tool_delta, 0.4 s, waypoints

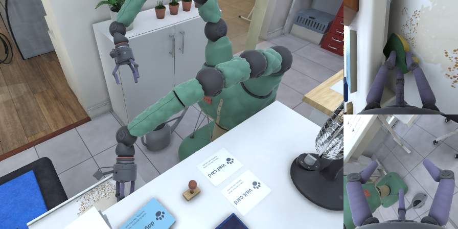R -182 621 846, 25 67 -70, -94 1 -33, 102. L -164 778 342, -1 60 -80, -86 40 31, 25. Camera 1462, 0 70 71, 100 0 0

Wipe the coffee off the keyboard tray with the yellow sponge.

R500500500500500500501 L548542536480515518496
